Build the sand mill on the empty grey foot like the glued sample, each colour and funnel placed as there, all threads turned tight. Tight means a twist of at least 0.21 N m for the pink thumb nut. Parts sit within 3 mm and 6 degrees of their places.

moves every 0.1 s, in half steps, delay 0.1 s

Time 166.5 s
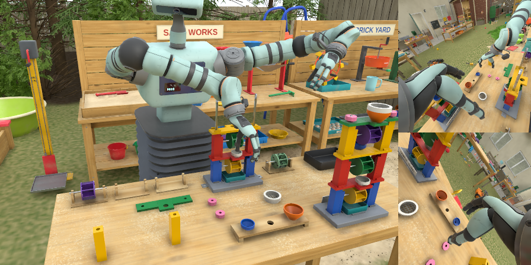C522 R538601455497600500555501416065t513500605i518578605m503578605e456529471 L595554500451587510520500598081t513510603i518411604m503410605e610533588

R499562417500492497500
R500560418500492497500e510564497
R501558421500492497500
R499546437498494496500
R498532456498496496500
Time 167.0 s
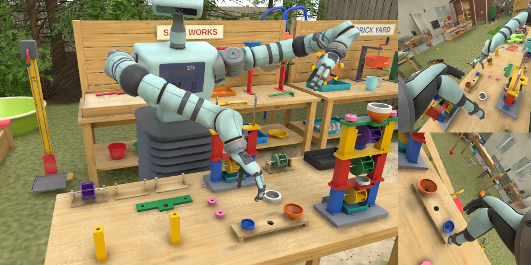C522 R537618432499600501561501421065t513500605i518578605m503578605e455546469 L595554500451587510520500598081t513510603i518411604m503410605e610533588

R500514480
R501502496
hold
hold
hold
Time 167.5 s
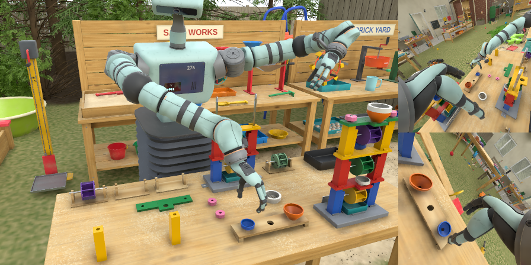C522 R538622428500600500562500421065t513500605i518578605m503578605e457552470 L595554500451587510520500598081t513510603i518411604m503410605e610533588

R498520503t500502500i500496500m500497500
R498546503t500504500i500494500m500495500
R496560502500498500500t500504500i500494500m500495500
R498562503t500504500m500496500
R499552502t500501500m500499500
